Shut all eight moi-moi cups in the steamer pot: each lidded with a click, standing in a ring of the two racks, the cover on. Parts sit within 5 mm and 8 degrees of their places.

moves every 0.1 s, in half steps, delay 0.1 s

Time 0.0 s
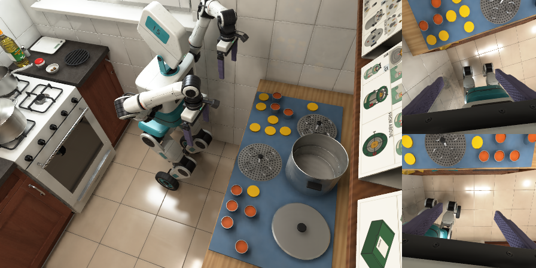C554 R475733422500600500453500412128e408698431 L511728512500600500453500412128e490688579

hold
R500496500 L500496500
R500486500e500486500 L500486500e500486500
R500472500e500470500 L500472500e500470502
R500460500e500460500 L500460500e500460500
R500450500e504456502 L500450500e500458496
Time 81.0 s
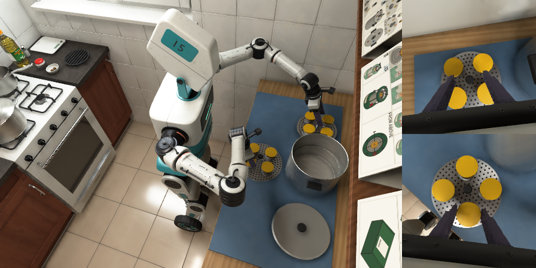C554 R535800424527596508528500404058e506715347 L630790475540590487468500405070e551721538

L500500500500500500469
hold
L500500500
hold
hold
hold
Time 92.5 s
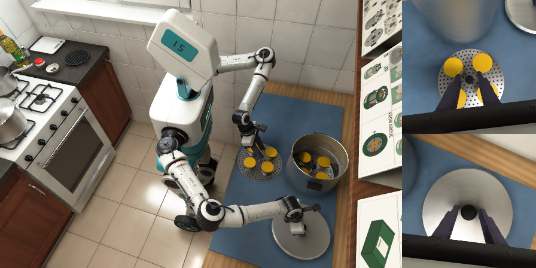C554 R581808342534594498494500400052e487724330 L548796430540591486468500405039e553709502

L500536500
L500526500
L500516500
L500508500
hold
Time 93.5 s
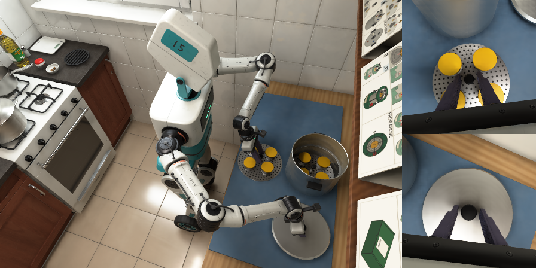C554 R581808342534594498494500400052e487724330 L548805430539591486468500405039e554715501

hold
hold
L500498500
L500492500
L500482500
L500466500
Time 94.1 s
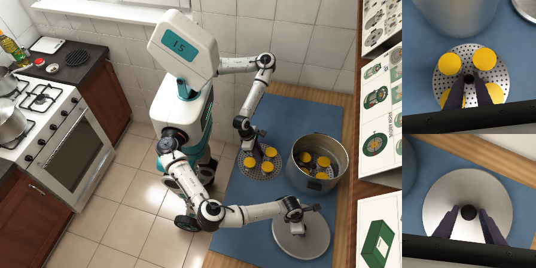C554 R581808342534594498494500400052e487724330 L548804430539591486468500405023e554715501

L500454500
L500444500
L500438500
L498436498
L500434498
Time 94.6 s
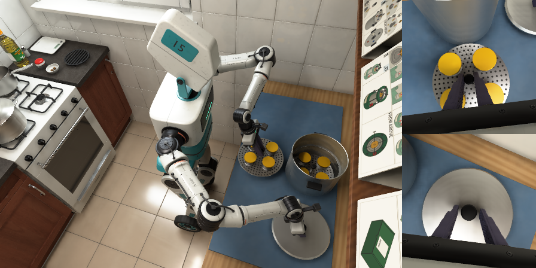C554 R581808342534594498494500400052e487724330 L548791430539591486468500405023e553708504

L500432500
L500430500
L500432500
L500432500e485462511
L500432500e485464511
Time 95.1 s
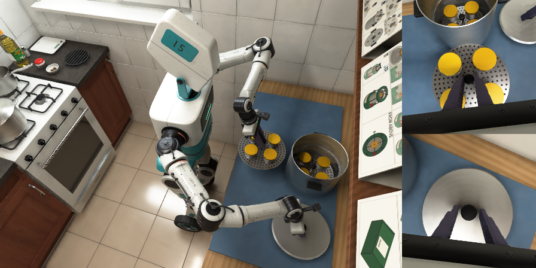C554 R581808342534594498494500400052e487724330 L548773430539591486468500405023e550699507

L502432498e485468509
L506434497
L515438493
L533450489
L548466484
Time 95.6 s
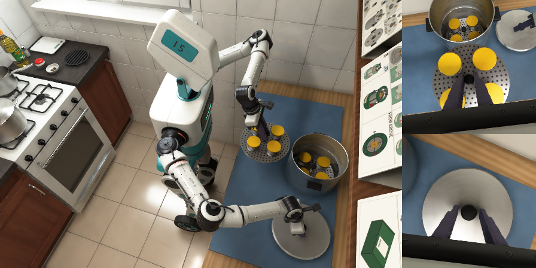C554 R581808342534594498494500400052e487724330 L550757429539591486468500405023e547691510

L556480481
L558492479
L560496479
L562498480
L560498479
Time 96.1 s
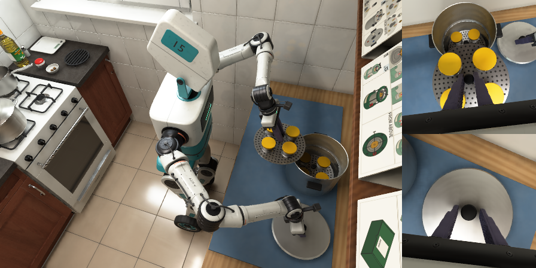C554 R581808342534594498494500400052e487724330 L567753424539591487468500405023e548693508

L560498479
L560498479
L560500479
L558502479
L560500479
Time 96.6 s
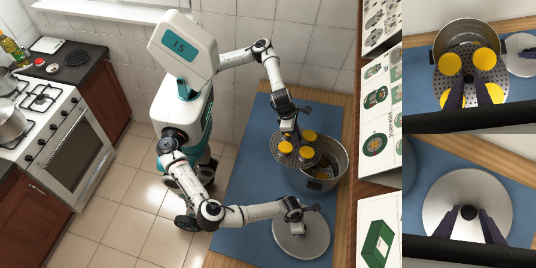C554 R581808342534594498494500400052e487724330 L584754418539591487468500405023e549697502

L560500479
L560500479
L558502479
L556502479
L550500481
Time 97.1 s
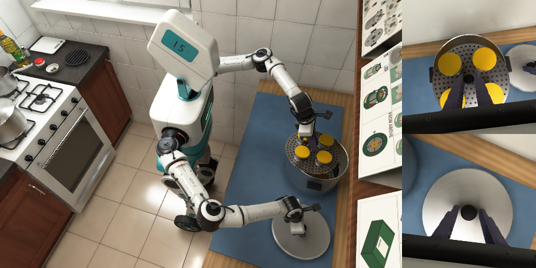C554 R581808342534594498494500400052e487724330 L599755413539591487468500405023e549702493

L538498485
L519496492
hold
hold
hold
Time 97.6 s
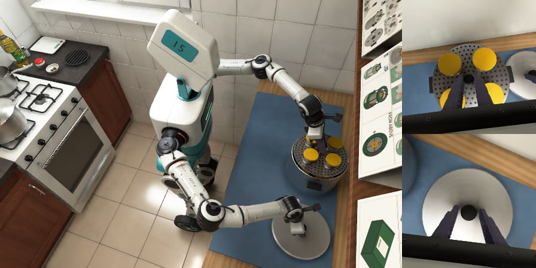C554 R581808342534594498494500400052e487724330 L607756410539591486468500405023e547705485

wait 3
L500494498
hold
L498496500
L498496502500500498500
hold
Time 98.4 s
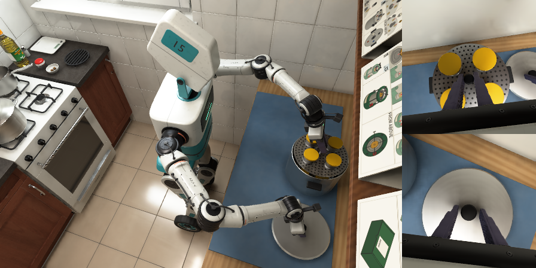C554 R581808342534594498494500400052e487724330 L607756409539591486468500405023e547705485

L500498500
L500504502
L500514504500500498500
L500526504
L500538502
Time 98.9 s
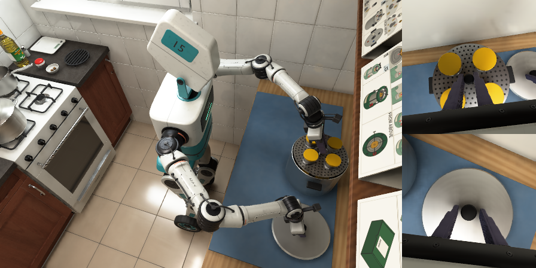C554 R581808342534594498494500400052e487724330 L607757410540591486468500405023e548705486

L498546500
L496550500
L498550500
L500548502
L500542502
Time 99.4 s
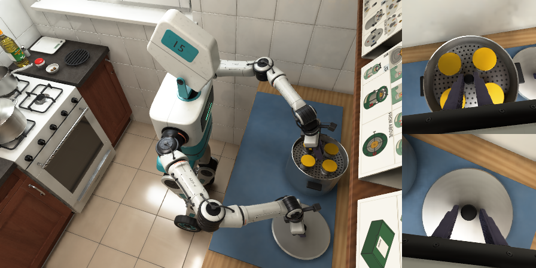C554 R581808342534594498494500400052e487724330 L607770410541590487468500405023e550711488

L498534502
L498524498
L498516500
L498512500
L500506500
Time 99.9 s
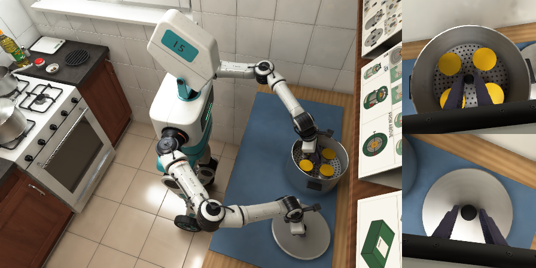C554 R581808342534594498494500400052e487724330 L607780410540590487468500405023e551716488

hold
hold
R500500500500500500460 L500502500500500500516
R500500500500500500460
R500500500500500500460
hold
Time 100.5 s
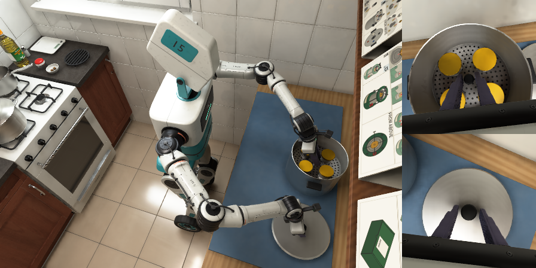C554 R581808342534594498494500400052e487724330 L607782410540590486468500405038e551716488

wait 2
R500500500500500500464
hold
R500498500 L500498502
R500490500 L500482502
R500478500498500500500 L498462502
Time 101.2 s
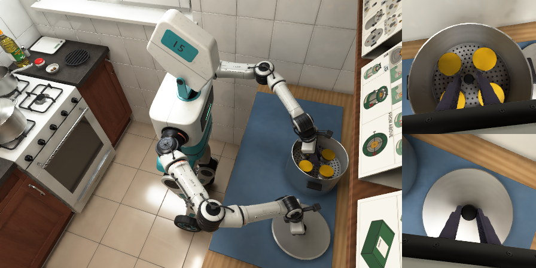C554 R581808342534594498494500400036e487724330 L607782410540590486468500405039e551716488

R500460500 L493436511500502500500
R500448500 L485420529500504500500
R500438502 L477418548500508500500
R502432502 L468432563500512500500e504452583
R500426502 L461462579500514500500
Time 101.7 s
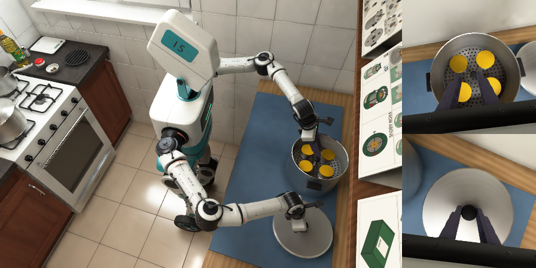C554 R581797342534594498494500400036e485720329 L605765416540590485464500407039e551707497

R500422500 L458492590500516502500
R502418500 L455516594502516502500
R502418500 L455528594502516502500
R500418502 L453534592502516502500
R501420506 L456536590502516502500
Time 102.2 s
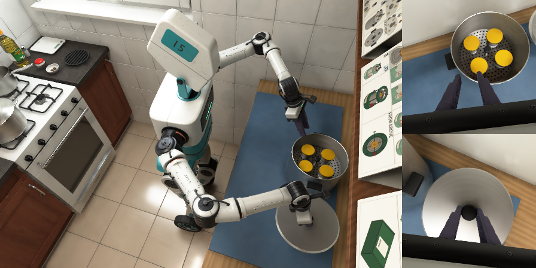C554 R581776342534594498494500400036e484713330 L593763440538590479451500413039e551704527

R508428523 L463532577502514504500
R516442542e522466524 L473526558502512504500
R523464558 L483516531
R526484569
R527496575
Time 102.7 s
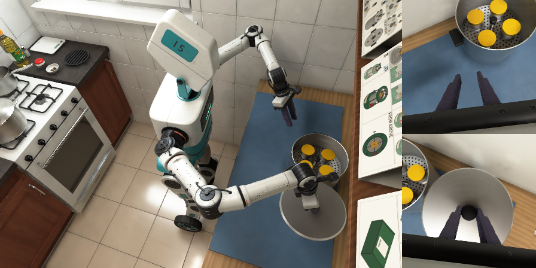C554 R584759351534594497494500400036e489705335 L585769457535590475442500419039e545709547

R529500575
R529500577 L500500502500500500500
R527498577
R527498577
R527498575
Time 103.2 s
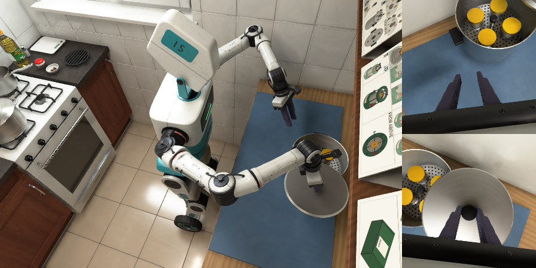C554 R592759371534594497494499400036e500703345 L585770457534591475442500419039e545709547

R527498575e536490549
R527498575e537490556
R527498577
R527498577
R529498575
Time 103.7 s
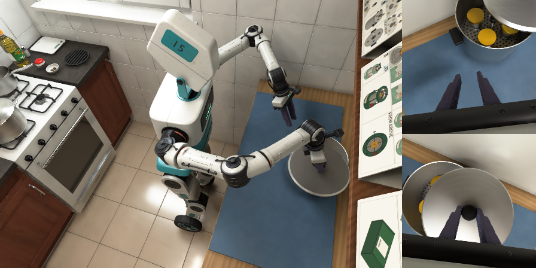C554 R600759392534594497494499400036e510701360 L585770457534591475442500419039e545709547

R528498571 L500500500
R521498560
R516498544500502498500
R508498523
hold
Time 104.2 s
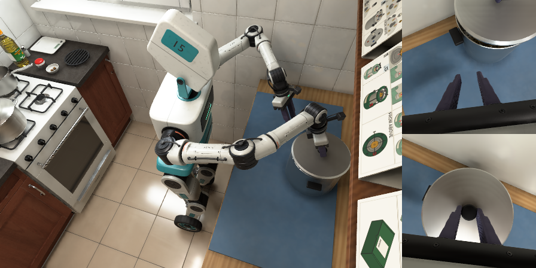C554 R606759409534594497493499400036e518703376 L585770457535591475442500419039e545709547

hold
R500498498
hold
hold
hold
L500500502
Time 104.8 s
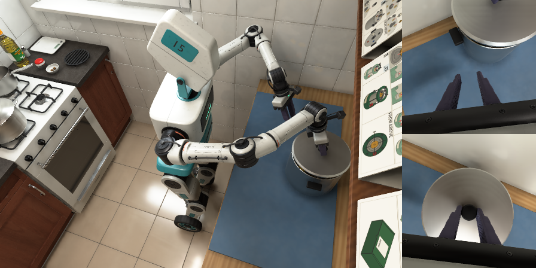C554 R607759410534594497493500400036e518703376 L585770457534591475442500419039e545709547

hold
L500500500
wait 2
R500508500 L500500500
R500516500502500500500
R500518500
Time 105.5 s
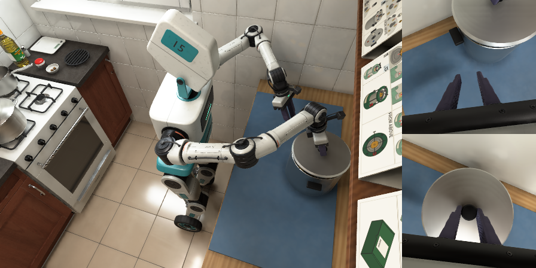C554 R607761410534594497493500400036e518703376 L585770457534591475442500419039e545709548

R500516500
R500512500
R500510500
R500508500
R500508500 L500500500
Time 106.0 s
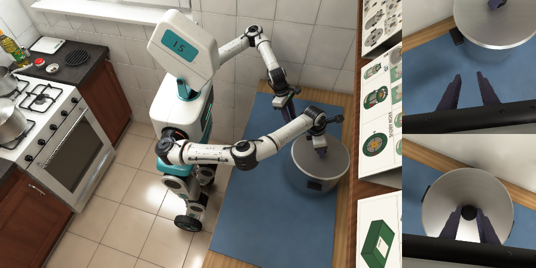C554 R607765410534594498493500400036e518705375 L585770457534591475442500419039e545709548

hold
hold
R498504502500500500516
hold
hold
hold
